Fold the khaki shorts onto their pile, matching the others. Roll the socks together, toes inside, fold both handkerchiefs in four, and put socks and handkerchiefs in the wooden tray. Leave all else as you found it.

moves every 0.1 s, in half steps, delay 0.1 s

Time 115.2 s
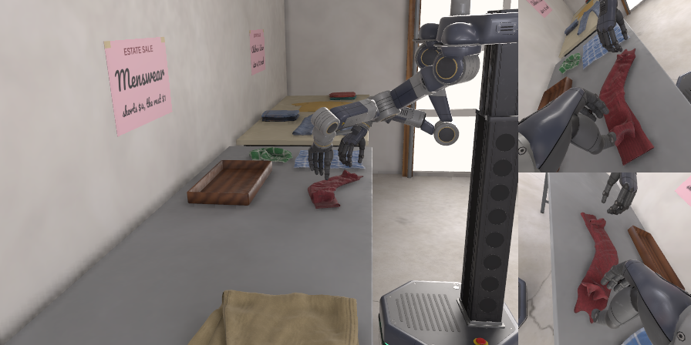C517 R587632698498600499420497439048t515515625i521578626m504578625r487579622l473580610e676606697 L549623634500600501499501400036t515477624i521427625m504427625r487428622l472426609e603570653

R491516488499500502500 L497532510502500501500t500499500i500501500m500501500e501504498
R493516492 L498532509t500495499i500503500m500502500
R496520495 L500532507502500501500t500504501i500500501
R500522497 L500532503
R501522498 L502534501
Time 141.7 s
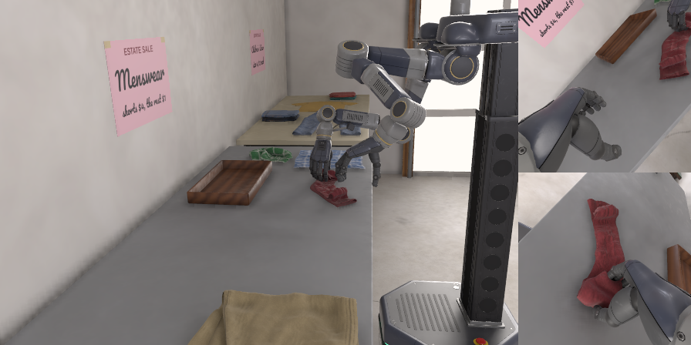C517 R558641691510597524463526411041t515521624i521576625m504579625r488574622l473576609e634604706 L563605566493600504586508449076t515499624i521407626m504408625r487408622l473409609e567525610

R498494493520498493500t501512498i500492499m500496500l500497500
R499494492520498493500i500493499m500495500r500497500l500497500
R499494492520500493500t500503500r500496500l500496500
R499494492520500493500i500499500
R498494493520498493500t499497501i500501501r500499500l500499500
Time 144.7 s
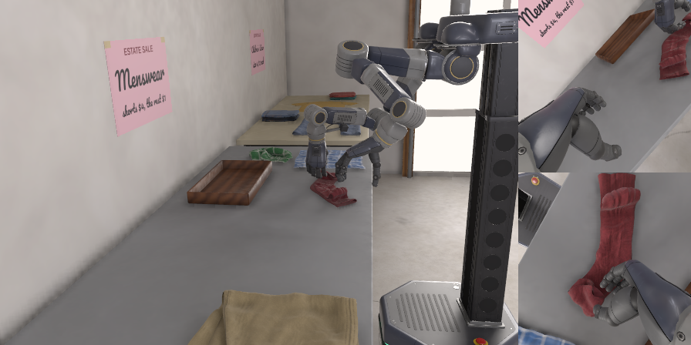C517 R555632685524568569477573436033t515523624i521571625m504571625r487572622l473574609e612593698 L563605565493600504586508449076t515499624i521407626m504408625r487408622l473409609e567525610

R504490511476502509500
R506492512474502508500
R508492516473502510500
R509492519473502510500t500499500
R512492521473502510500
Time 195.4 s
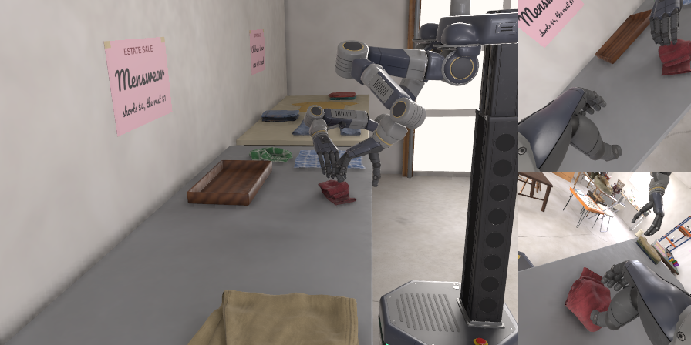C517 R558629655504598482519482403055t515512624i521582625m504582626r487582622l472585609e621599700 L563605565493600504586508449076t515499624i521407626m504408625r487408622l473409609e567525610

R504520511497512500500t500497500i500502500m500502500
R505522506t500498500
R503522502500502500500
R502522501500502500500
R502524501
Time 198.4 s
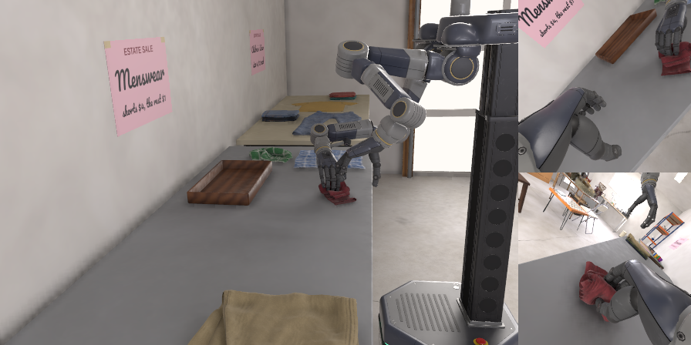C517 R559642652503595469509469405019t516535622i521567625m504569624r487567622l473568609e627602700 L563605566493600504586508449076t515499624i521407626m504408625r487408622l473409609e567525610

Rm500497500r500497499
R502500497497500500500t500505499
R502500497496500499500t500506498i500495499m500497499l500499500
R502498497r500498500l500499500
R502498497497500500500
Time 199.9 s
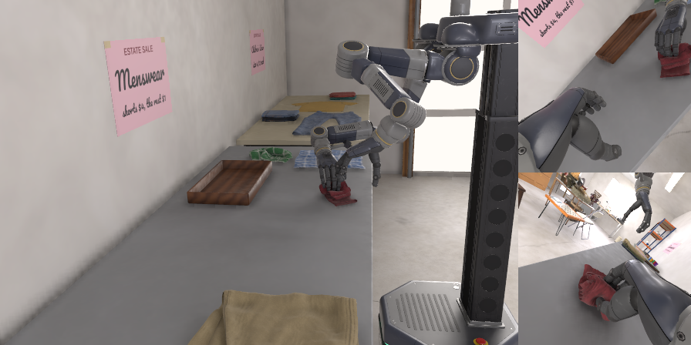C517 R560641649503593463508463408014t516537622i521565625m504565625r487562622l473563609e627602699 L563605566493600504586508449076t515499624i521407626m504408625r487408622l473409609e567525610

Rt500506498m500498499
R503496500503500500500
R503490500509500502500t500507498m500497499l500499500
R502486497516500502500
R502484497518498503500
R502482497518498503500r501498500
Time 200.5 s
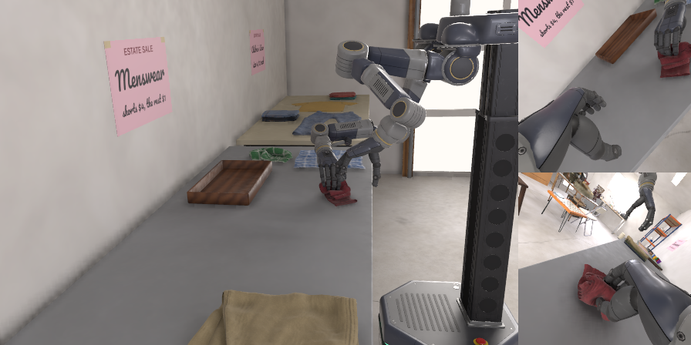C517 R560639649503596471509471405013t516536623i521564625m504564625r487562622l473562609e627602699 L563605566493600504586508449076t515499624i521407626m504408625r487408622l473409609e567525610

R502484497519500501500
R502486497519500501500
R502486497519500501500
R502484494519500501500i500494498
R502486494520500503500
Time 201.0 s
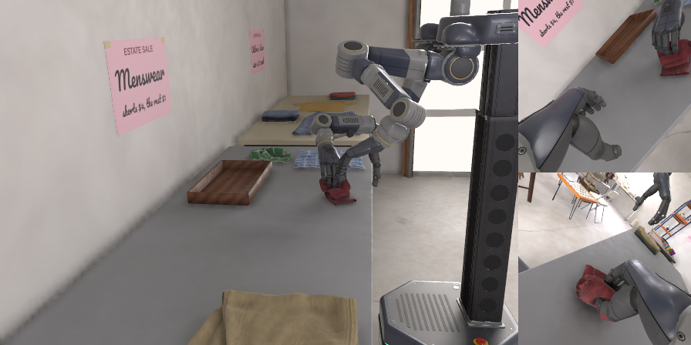C517 R560636649502599487510487401013t516536623i521564625m504564625r488561622l473562609e626601698 L563605566493600504586508449076t515499624i521407626m504408625r487408622l473409609e567525610

R504488495520498503500e491492486
R504488495520498503500
R502486494520500503500t501508498
R503488492520500503500
R504488491522500504500
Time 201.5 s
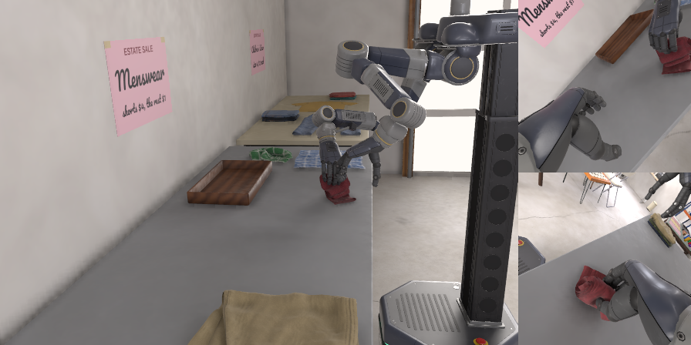C517 R560633647499600507510507401013t516536623i521563625m504564625r488561622l473562609e623599695 L563605565493600504586508449076t515499624i521407626m504408625r487408622l473409609e567525610

R503488490522500504500i499495499l500499500
R503490490523498502500m500498500
R503492490523498502500
R503492490523500502500t500509497m500497499r500498499
R504494491523500502500
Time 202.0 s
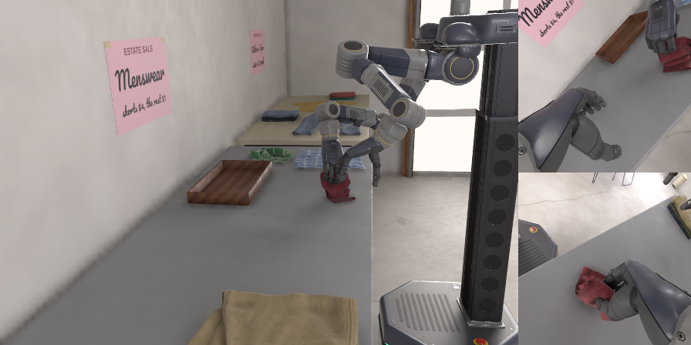C517 R560630645496595531510531405012t516536623i521563625m504563625r488561622l473561609e617595690 L563605565493600504586508449076t515499624i521407626m504408625r487408622l473409609e567525610

R504498491522500504500
R503500490522500504500
R503500490523498502500
R504502488523498502500
R503502490525500503500
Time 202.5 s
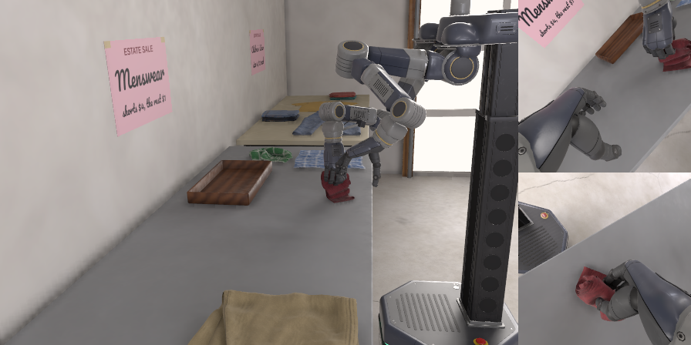C517 R560629643494587549510550414012t516536623i521563625m504563624r488560621l473561609e614592686 L563605565493600504586508449076t515499624i521407626m504408625r487408622l473409609e567525610

R503504490525500503500
R504504488522500504500
R506504489522500504500
R504506491520498503500
R503506492518498503500m500498500
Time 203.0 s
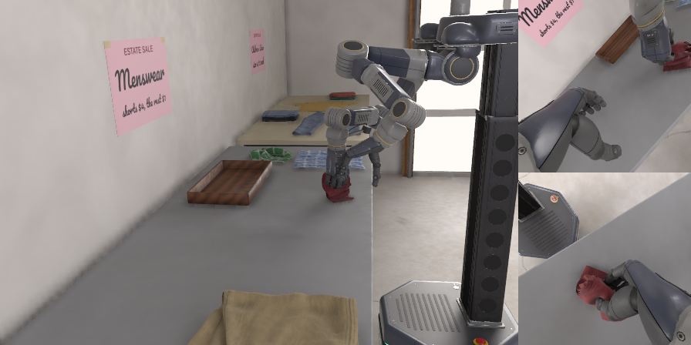C517 R560630640492573568508568428012t516536623i521563625m504563624r488560621l473561609e610586679 L563605565493600504586508449076t515499624i521407626m504408625r487408622l473409609e567525611

R503506492518500503500
R503506492516500502500
R502506494513498502500i500494498l500499500
R502504494513500502500
R504504495513500502500
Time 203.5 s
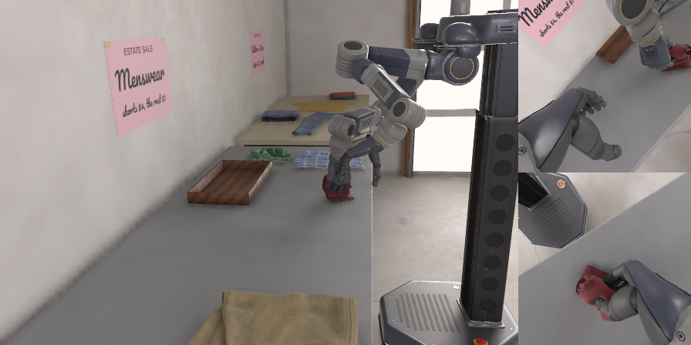C517 R560632638490561579508580440012t516536623i521563625m504562625r488560621l473561609e609580672 L563605565493600504586508449076t515499624i521407626m504408625r487408622l473409609e567525611

R504506495510498503500
R502506497510500503500
R502506497509500502500
R502506497509500502500
R504506498509500502500
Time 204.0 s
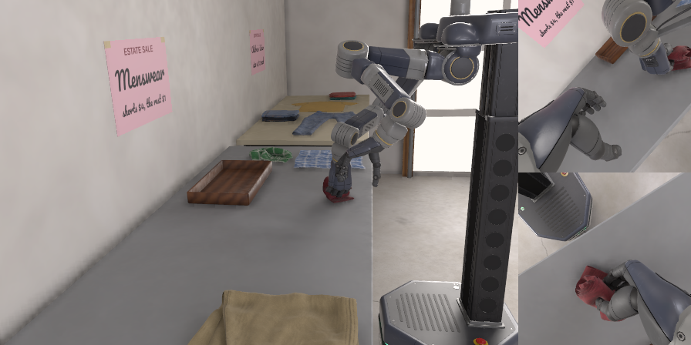C517 R560634637489550586506586450012t516536623i521563625m504562625r488560621l473560609e608574663 L563605565493600504586508449076t515499624i521407626m504408625r487408622l473409609e567525611

R503504500
R502502501502500501500
hold
R503498502
hold
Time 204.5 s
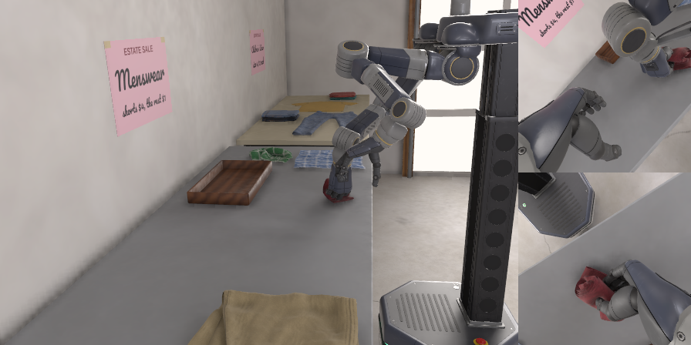C517 R560635636489547588506588453012t516536623i521562625m504562625r488560621l473560609e609571661 L563605565493600504586508449076t515499624i521407626m504408625r487408622l473409609e567525611

hold
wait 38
R505500496491500498500i500495499
R506502492482500497500t500508498i500496499r500499500
R505502494478500496500t500504499i500497500m500499500r500501500l500502500
R504500495477500498500t500497500i500501500m500502500r500504500l500506500
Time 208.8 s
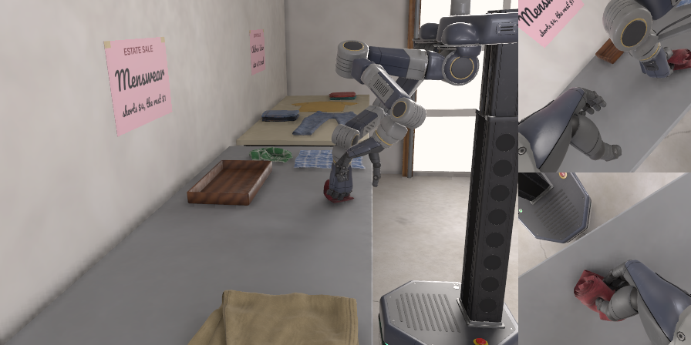C517 R561636634490557582507582444012t516536623i521563625m504563625r488560622l473561609e609576666 L563605565493600504586508449076t515499624i521407626m504408625r487408622l473409609e567525611

R502498497477500498500t499493501i500502500m500503500r500506500l500507500
R504498495478500496500t499492501i500503500m500503500r500506500l500506500
R504498495478500496500t499492500i500504500m500504500r500505500l500505500
R502498497477500498500t500493500i500504500r500504500l500504500
R504498498477500498500t500496500m500503500r500503500l500503500
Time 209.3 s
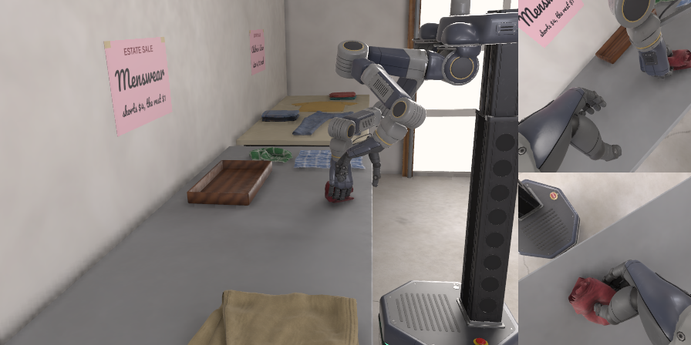C517 R561636632491572569509569429027t515525624i521568625m504567625r488568622l473570609e610582672 L563605565493600504586508449076t515499624i521407626m504408625r487408622l473409609e567525611

R504498498475500497500t500498500i500503500m500503500r500504500l500504500
R501498498475500497500
R501498498475500497500t500498500i500503500m500503500r500503500l500503500
R501498498477500498500
R504498498477500498500t500497500i500502500m500503500r500502500l500502500
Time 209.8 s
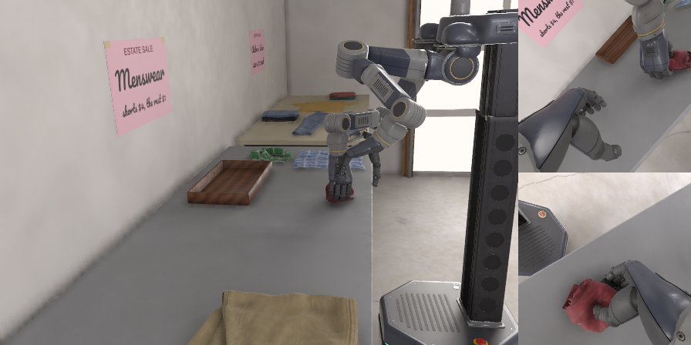C517 R561636630493587550511550414035t515522624i521572625m504572625r488573622l473575609e613588679 L563605565493600504586508449076t515499624i521407626m504408625r487408622l473409609e567525611

R503498500478500496500
R503498500480500497500i500502500m500502500r500502500l500502500
R503498500480500497500
R503500500480500497500t500498500m500501500r500502500l500502500
R501500498481500499500i500501500r500501500
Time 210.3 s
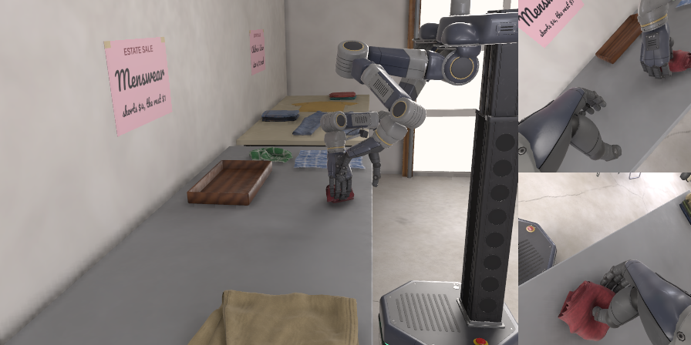C517 R562636629496595531512531406040t515520624i521575625m504575625r488575622l473577609e616592683 L563605565493600504586508449076t515499624i521407626m504408625r487408622l473409609e567525611

R503502500484500498500i500501500m500501500r500501500
R502500501484500498500
R502500501484500498500t501499500i500501500m500501500r500501500l500501500
R503500502484500498500m500501500
R503500502484500498500t500498500i500501500m500501500r500501500l500501500
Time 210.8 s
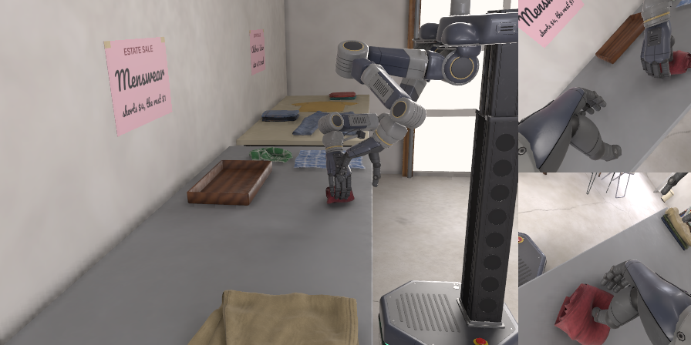C517 R562637628498599515513515402043t515518624i521576625m504576625r488577622l473579609e619595686 L563605565493600504586508449076t515499624i521407626m504408625r487408622l473409609e567525610

R502500501485500497500
R502500501487500498500t500498500i500501500m500501500r500501500l500501500
R503500502487500498500
R502500504487500498500t500498500r500501500
R500502503488500499500
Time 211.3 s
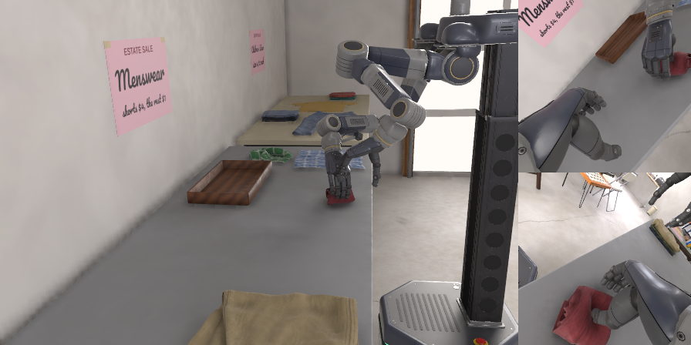C517 R562637627500600501513501401046t515516624i521577625m504577625r487578622l473580609e621597688 L563605565493600504586508449076t515499624i521407626m504408625r487408622l473409609e567525610

R500502503490500500500t500499501
R503500502493500500500
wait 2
R502500501
Rt500501500
Rt500501499
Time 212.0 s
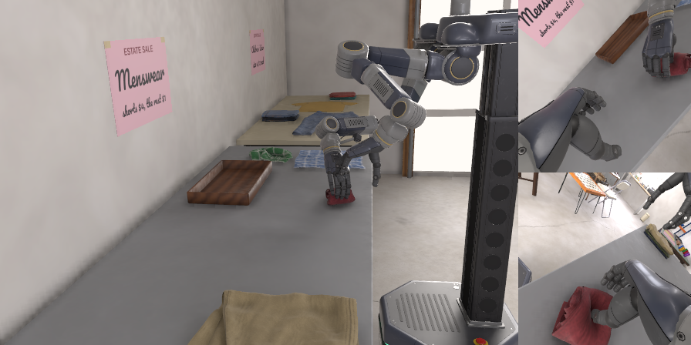C517 R562637627501600495513495401047t515515625i521577625m504577625r487578622l473580609e622598689 L563605565493600504586508449076t515499624i521407626m504408625r487408622l473409609e567525610

R502498501
R502494501
R502488501
R502476501
R503464502
R503454502500502500500
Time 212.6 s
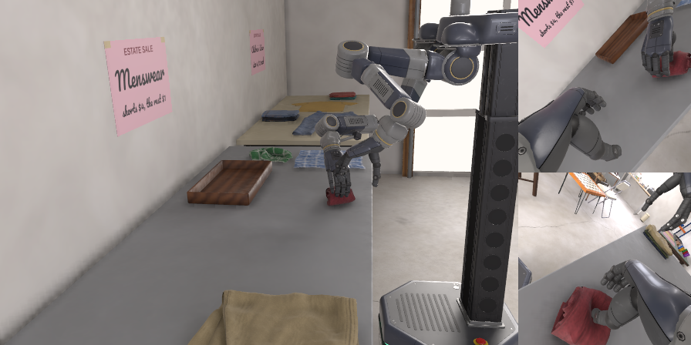C517 R562635627501600495513495401046t515516624i521577625m504577625r487578622l473580609e622598689 L563605565493600504586508449076t515499624i521407626m504408625r487408622l473409609e567525610

R502450501500504500500
R502456507500514500500
R502466514497524500500
R504472525497528500500
R504472535499528502500
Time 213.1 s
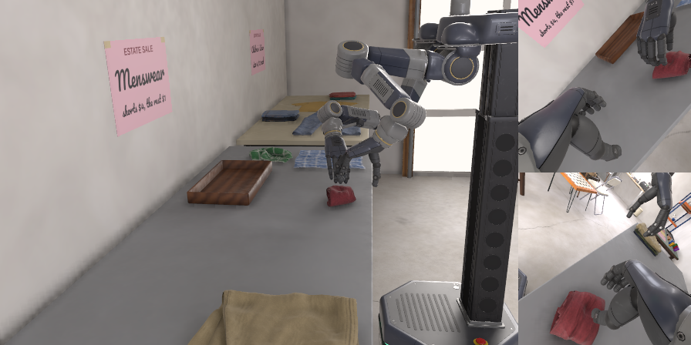C517 R562623629500600494502494400046t515516624i521577625m504577625r487578622l473580609e623598690 L563605565493600504586508449076t515499624i521407626m504408625r487408622l473409609e567525610

R504476542500526500500
R502480548498526499500
R502482551497526500500
R502486554499522502500
R504490555500520500500
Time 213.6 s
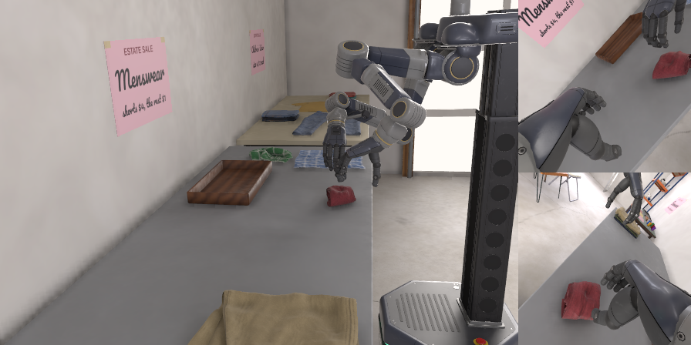C517 R562617641498600493476492403046t515516624i521577625m504577625r487578622l473580609e630603694 L563605565493600504586508449076t515499624i521407626m504408625r487408622l473409609e567525610

R504492555498520499500
R503494550498518499500
R502496544500514500500
R502498534500510500500
R502498521500506500500
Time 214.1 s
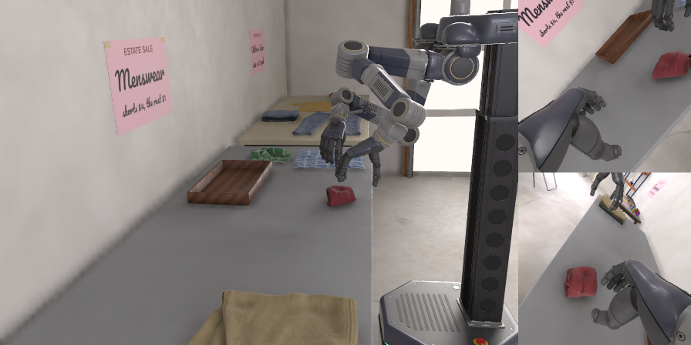C517 R562615655497600492460491409046t515516624i521577625m504577625r487578622l473580609e636605698 L563605566493600504586508449076t515499624i521407626m504408625r487408622l473409609e567525610

hold
R502500504
R502500501
hold
hold
hold
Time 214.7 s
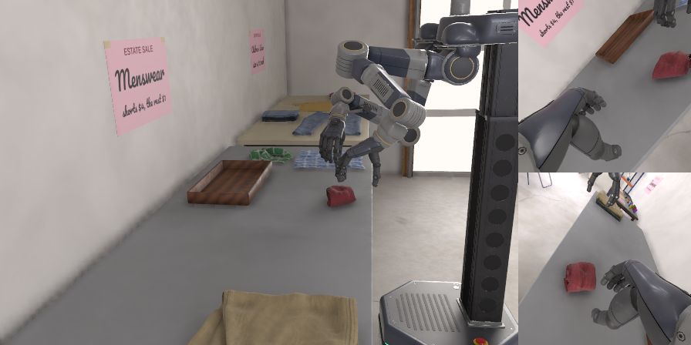C517 R562615657496600492457491410046t515516624i521577625m504577625r487578622l473580609e637605698 L563605566493600504586508449076t515499624i521407626m504408625r487408622l473409609e567525610

B500498500
B501491500
B503480500
B505469500
B506459501
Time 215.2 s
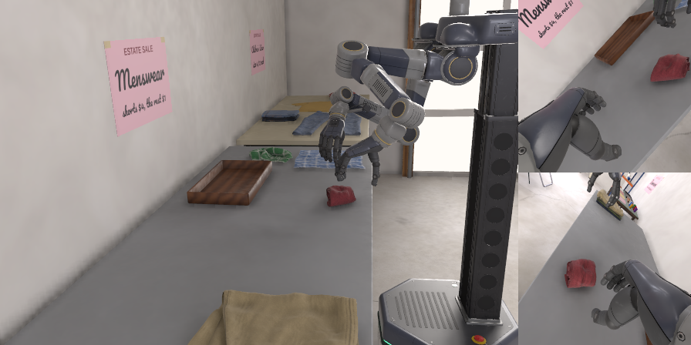C517 R563615662496600493457492410046t515516624i521577625m504577625r487578622l473580609e637605702 L563606570493600505586509449076t515499624i521407626m504408625r487408622l473409609e567525615

B507450501
B508444500
B508440500
B509437501
R503498500 B509437501
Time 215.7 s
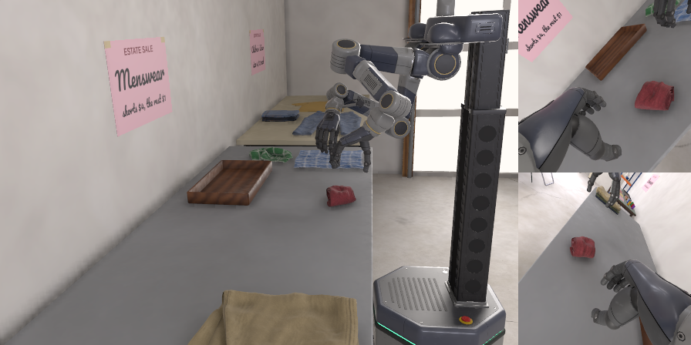C517 R563615694497600492457492410046t515516624i521577625m504577625r487578622l473580609e638605731 L564605602493600504586508449076t515499624i521407626m504408625r487408622l473409609e568525643

B508440501
B508444500
B507450500
B506458500
B504468501
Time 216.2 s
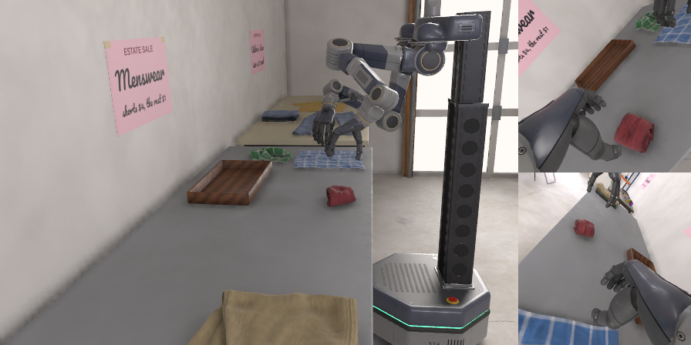C517 R564615726496600492458491410046t515516624i521577625m504577625r487578622l473580609e638605764 L565605634493600504586508450076t515499624i521407626m504408625r487408622l473409609e569525676

B503479501
B502490500
L500502493502500501500
hold
hold
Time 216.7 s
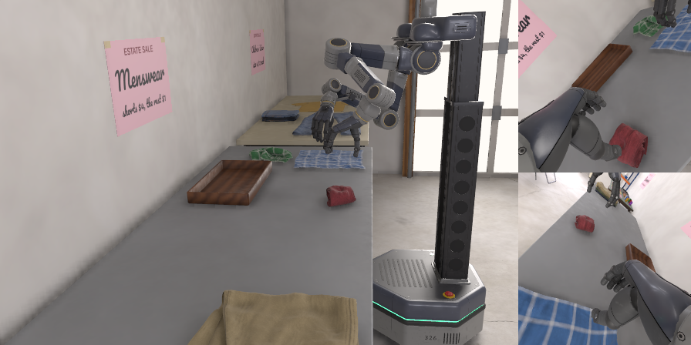C517 R564615733496600492458491410046t515516624i521577625m504577625r487578622l473580609e639605774 L565605641492600504586509450076t515499624i521407626m504408625r487408622l473409609e569525686

hold
L504496505
hold
hold
hold
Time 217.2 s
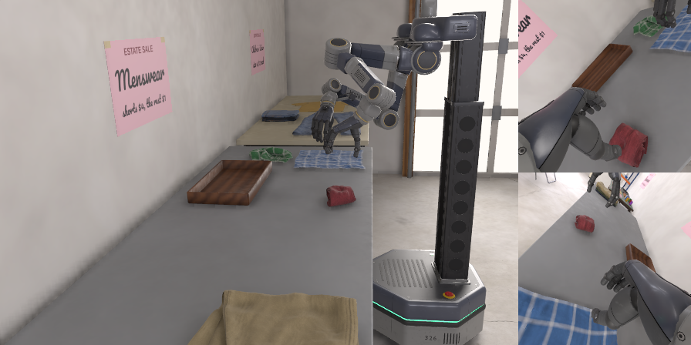C517 R564615733496600492458491410046t515516624i521577625m504577625r487578622l473580609e639605774 L565605641492600504586509450076t515499624i521407626m504408625r487408622l473409609e569525686

R504498505500502500500r500497500l500498500
R506498512500506500500t500505500i500497500m500499500r500494500l500495500
R508500523500514500500t500503500m500497500r500497500l500497500
R509500532500520500500t500504500i500495500m500495500r500497500l500496500
R512498538500524500500t500500501i500499500m500498500r500498500
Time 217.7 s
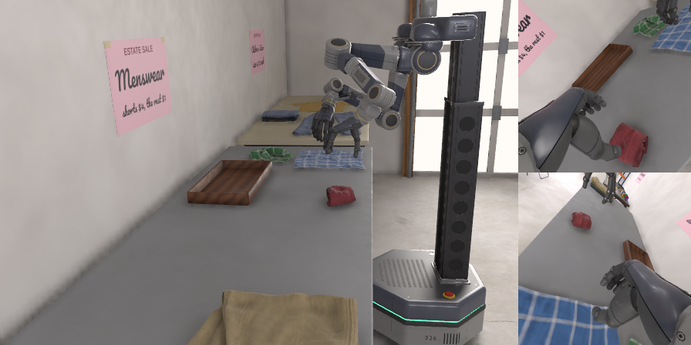C517 R565615736496600493451492413041t515519624i521575625m504575625r487574622l473576609e641606775 L565605641492600505586509450076t515499624i521407626m504408625r487408622l473409609e569525686

R512500544501526498500t500504500i500498500
R514500545501526498500t500502500i500498500m500498500
R514498545500526500500t500504500m500498500
R514500545503526500500t500508498i500495499m500497499
R512500544501526498500t499500500i499500500m500499500
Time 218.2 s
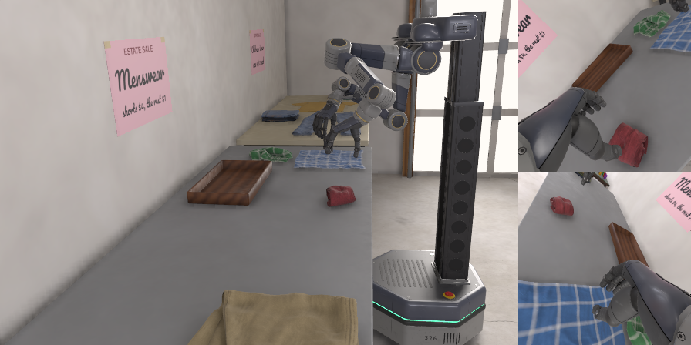C517 R568615748495600494431492428034t515523624i521571625m504572625r488572622l473574609e649608777 L565605641492600505586509450076t515499624i521407626m504408625r487408622l473409609e569525686

R512498544500528500500i500501500
R511498546500528500500t500496501
R512500544501526498500
R514500545503526500500
R514500545503526500500
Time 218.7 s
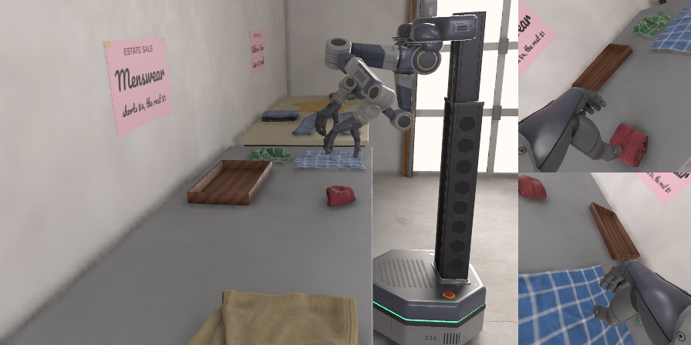C517 R571615761495600496414493449034t515523624i521571625m504571625r488572622l473574609e657609778 L565605641492600505586509450076t515499624i521407626m504408625r487408622l473409609e569525686

R512500544501526498500
R512500544500528500500
R512498544500528500500
R512500544501526498500
R512502544501526498500
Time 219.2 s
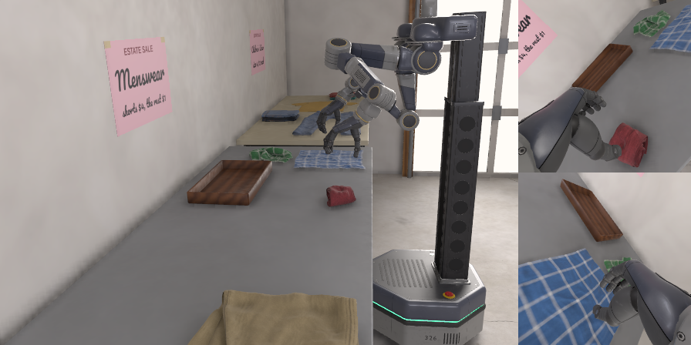C517 R574615773495600498404494473034t515522624i521571625m504571625r488572622l473574609e664608778 L565605641492600505586509450076t515499624i521407626m504408625r487408622l473409609e569525686

R512510544501526498500
R511514546501528498500
R513518547500528497500
R512520544500526497500
R512520538501524498500
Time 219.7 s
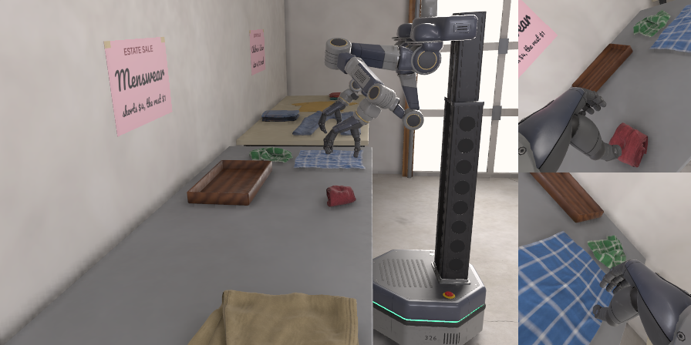C517 R577619786497600500400497499034t515522624i521571625m504571625r488572622l473574609e670608778 L565605641492600505586509450076t515499624i521407626m504408625r487408622l473409609e569525686

R509518534500520500500
R509514524500514500500
R505508514500508500500
R502502507
hold
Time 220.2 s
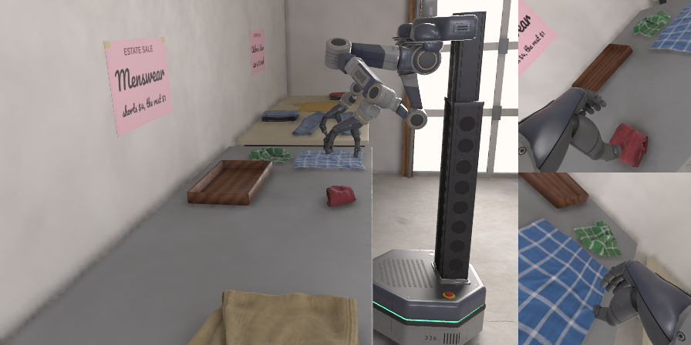C517 R579623793497600500401497513034t515522624i521571625m504571625r488572622l473574609e674607777 L565605641492600505586509450076t515499624i521407626m504408625r487408622l473409609e569525686

hold
hold
hold
hold
R501500498
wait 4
L504500498500498497500
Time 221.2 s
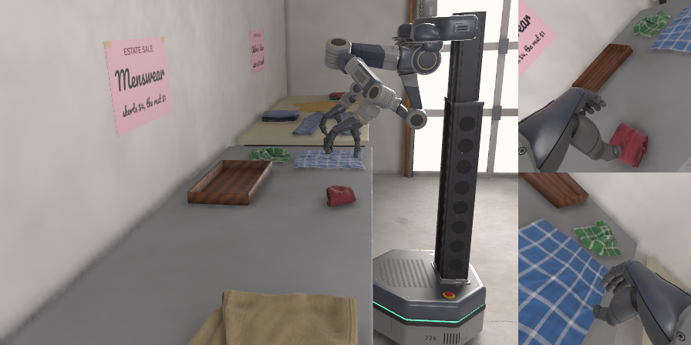C517 R579622793497600500401497513034t515522624i521571625m504571625r488572622l473574609e674607777 L565605641492600505586509450076t515499624i521407626m504408625r487408622l473409609e569525686

L509500492499494494500e500514507
L512500487497490490500e501524513
L516498482495486486500e501528518
L517496477493482485500e503538522
R503500500 L517496473493480482500e504544525
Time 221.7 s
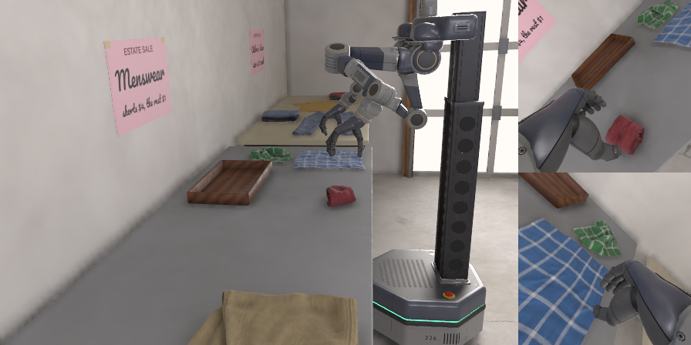C517 R579622793497600500401497513034t515522624i521571625m504571625r488572622l473574609e674607777 L568605637501600502591500458076t515499624i521407626m504408625r487408622l473409609e569530688

L514490471491476481500e507550528
L511484468487472483500e512558531
L508480469485470484500e517568535
L500472473483470485500e522574534
L491466478480470490500e529578534
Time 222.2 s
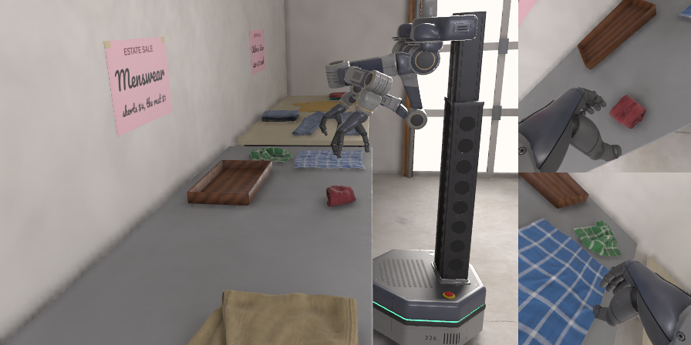C517 R579623792497600500401497513034t515522624i521571625m504571625r488572622l473574609e674607777 L571601628518598493597481483076t515499624i521407626m504408625r487408622l473409609e571545696

L481460486479470495500e535580536
L470454497477470501500e543582529
L461452513478474506500e550584527
L451454529479478512500e557582520
L440458550481484516500e565582516
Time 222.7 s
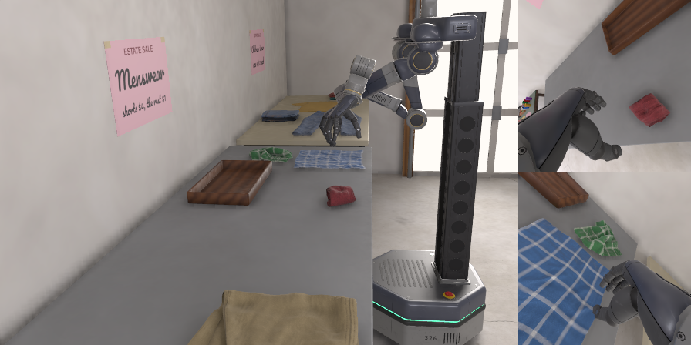C517 R579622793497600500401497513034t515522624i521571625m504571625r488572622l473574609e674607777 L563589627523595479597480514076t515499624i521407626m504408625r487408622l473409609e582567704

L431466576483494520500e573582512
L426478604488504526500e582580506
L429494634495514526500e588574498
L442510656502522524500e588568488
L461524668507526520500e585560479
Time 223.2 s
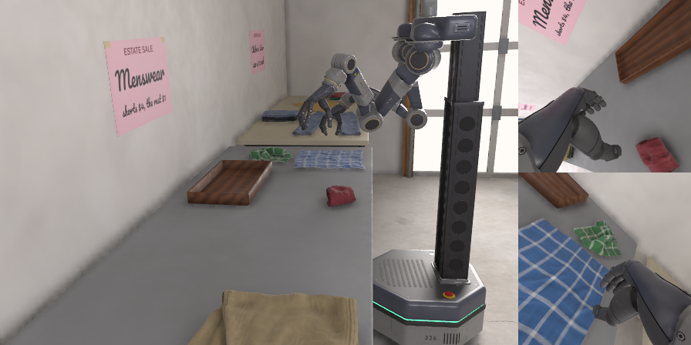C517 R579622793497600500401497513034t515522624i521571625m504571625r488572622l473574609e674607777 L543583656502595468599503513076t515499624i521407626m504408625r487408622l473409609e603589706

L486534674514528515500e581552471
L510544672518528509500e574542463
L532552663520528503500e567536460
L550556648520526497500e559528457
L564556632520524493500e549522457
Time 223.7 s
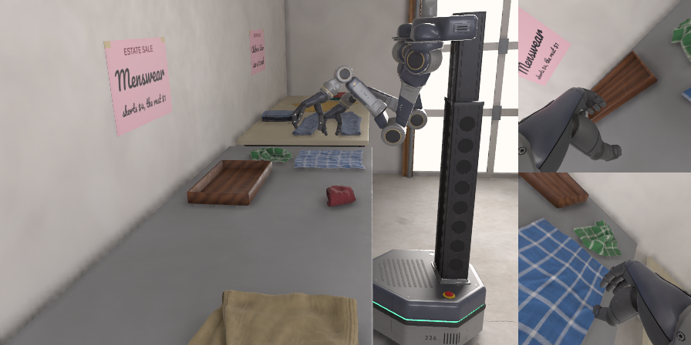C517 R579622793497600500401497513034t515522624i521571625m504571625r488572622l473574609e674607777 L545597707486598484598511485076t515499624i521407626m504408625r487408622l473409609e629604695

L571554612520520490500e542516459
L571550589516518489500e536512462
L565542570511514488500e527508467
L558534553510510490500e519506474
L547526537509508492500e515504479
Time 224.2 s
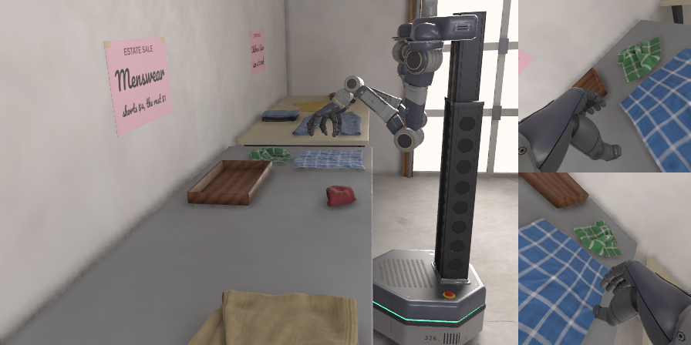C517 R579622793497600500401497513034t515522624i521571625m504571625r488572622l473574609e674607777 L562609731494600498596505471076t515499624i521407626m504408625r487408622l473409609e637607686

L530516520505506494500
L514506508
hold
hold
hold
hold
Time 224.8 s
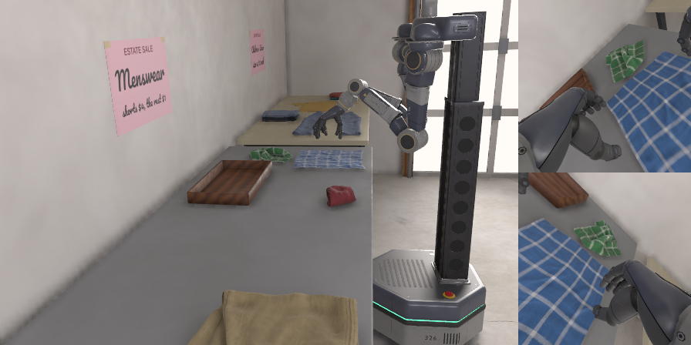C517 R579623793497600500401497513034t515522624i521571625m504571625r488572622l473574609e674607777 L568613735498600501595502468076t515499624i521407626m504408625r487408622l473409609e639608683

hold
hold
L502498497
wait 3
R501502498 L500502500t500496501r500503500l499499500
R500504500500502500500 L502508501t500492501i500502500m500502500r500505500l499501501
R502508501 L500514503500498500500t500495500i500504500m500505500l500502501
